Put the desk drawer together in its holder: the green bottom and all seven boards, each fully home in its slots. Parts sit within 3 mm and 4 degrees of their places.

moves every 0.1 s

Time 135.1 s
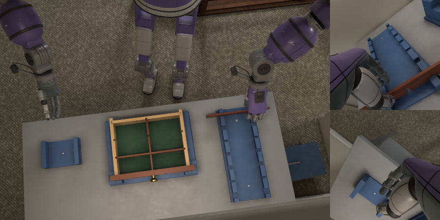C577 R397770304512520403488597519016t515531625i522562625m504562625r488563622e375701406 L576782313500600500486500599026t515473625i521433626m504433625r488433621e620689376

L500518499500501500500
L500515499
L500510500
L500505501
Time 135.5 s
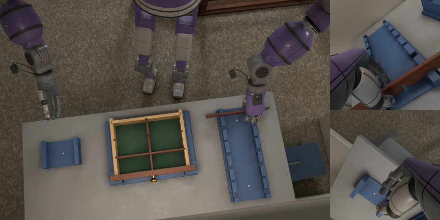C577 R397770304512520403488597519016t515531625i522562625m504562625r488563622e375701406 L576788313500600500487500599026t515473625i521433626m504433625r488433621e619694376

hold
hold
Lt500494500i500506500m500505500r500504500
hold
Lt500494500i500507500m500506500r500504500
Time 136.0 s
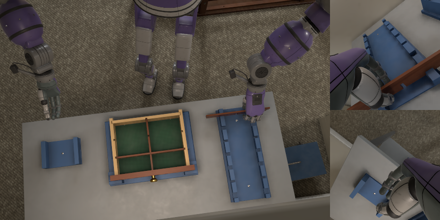C577 R397770304512520403488597519016t515531625i522562625m504562625r488563622e375701406 L576789313500600500487500599017t515469625i521437626m504437626r488436621e619695376

Lt500494500i500507500m500506500r500504500
Lt500494500i500507500m500506500r500504500
Lt500494500i500507500m500506500r500504500
Lt500494499i500507499m500506499r500504500
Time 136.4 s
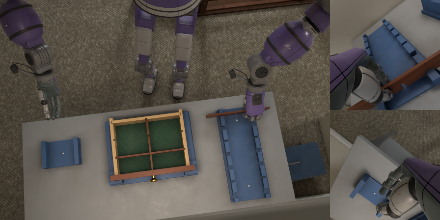C577 R397770304512520403488597519016t515531625i522562625m504562625r488563622e375701406 L576789313500600500487500599005t515463625i521444626m504443626r488440621e619695376

Lt500499499i500502499m500506499r500504500
L500501500t501489496i500507497m500502498r500508500
Lt502479493i499511496m500503498r500509500
Lt503473489i499514494m500505497
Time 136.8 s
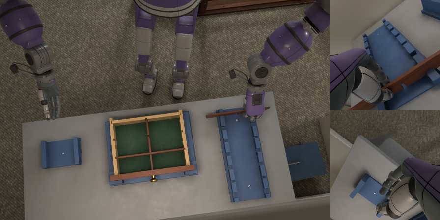C577 R397770304512520403488597519016t515531625i522562625m504562625r488563622e375701406 L576789313500600500487500599002t515462625i521446626m504446625r487447622e619695376

Li498515494r501505498
Lr501507497
hold
Lt503475490r501506497
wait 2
Lt505476490i501510496r502507497
hold
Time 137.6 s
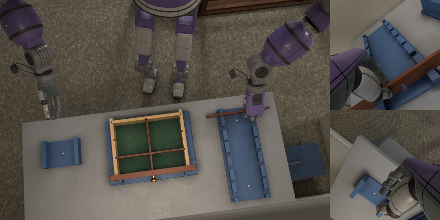C577 R397770304512520403488597519016t515531625i522562625m504562625r488563622e375701406 L576789313500600500487500599001t515462625i520446626m503446625r487447623e619695376

Lr501507497
hold
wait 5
L500497500
L500493500
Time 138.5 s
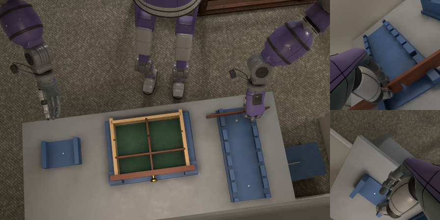C577 R397770304512520403488597519016t515531625i522562625m504562625r488563622e375701406 L576788313500600500487500599001t515462625i521446626m503446625r487447623e619694376

L500485500
L500476500
L500466500
L500460499i499509497r501503499
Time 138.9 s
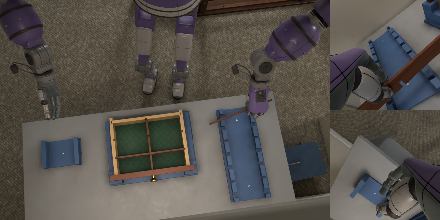C577 R397770304512520403488597519016t515531625i522562625m504562625r488563622e375701406 L576776313500600500487500599000t517460624i521443627m504447625r487451621e621685375

L500456499t501478491
L500458500t500479491
L500466500t498480491i500512496r500501499
L500479500t497480491
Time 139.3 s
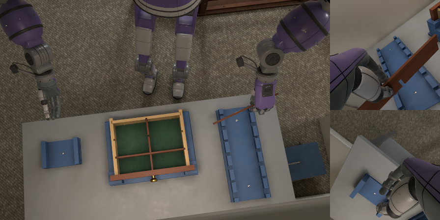C577 R397770304512520403488597519016t515531625i522562625m504562625r488563622e375701406 L576760313500600500487500599000t517459624i521442627m503446625r488450621e620667375

L500490500t497480491i500510497
hold
L500500500
hold
L499500500499500500500
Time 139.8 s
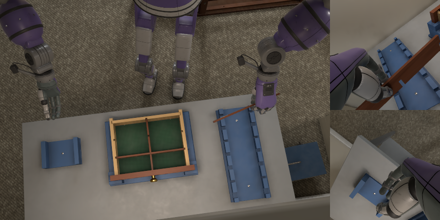C577 R397770304512520403488597519016t515531625i522562625m504562625r488563622e375701406 L576758313500600500487500599000t516459624i521441627m503446625r487450621e620664375

L493500499496500500500
L486500497492502499500
L473502494486503498500
L461502492480504498500
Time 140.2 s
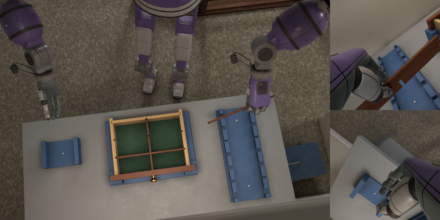C577 R397770304512520403488597519016t515531625i522562625m504562625r488563622e375701406 L570759311502599488490512599000t516459624i521441627m503446625r487450621e621673375

L453501490478505499500
L449501489478505499500
L446500489481505499500e477578498
L446498487485505500500
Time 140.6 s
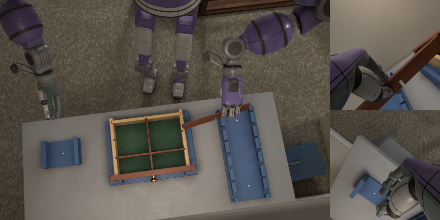C577 R397770304512520403488597519016t515531625i522562625m504562625r488563622e375701406 L548759305501591458497542590000t516459624i521441627m503446625r487449621e615706375

L446498486489505500500
L448501486493504500500
L447503485496504500500
L448505486500505500500e458533479
